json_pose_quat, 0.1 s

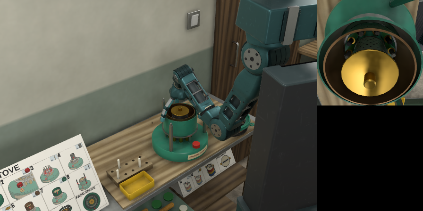R 483 117 192, 0 0 -100, -99 17 0, 148, tips 0 -95 146, 83 48 146, -83 48 145. Base. Camera -667 501 1008, 82 -20 -54, -26 -97 -3
{"arm": {"position": [0.483, 0.117, 0.192], "rotation": [0.001, -0.645, 0.764, 0.000], "gripper": 0.148, "thumb": [0.000, -0.095, 0.146], "index": [0.083, 0.048, 0.146], "middle": [-0.083, 0.048, 0.145]}, "base": [0.000, 0.000, 0.000]}

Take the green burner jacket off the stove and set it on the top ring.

{"arm": {"position": [0.484, 0.117, 0.190], "thumb": [0.000, -0.083, 0.152], "index": [0.072, 0.042, 0.152], "middle": [-0.073, 0.042, 0.152]}}
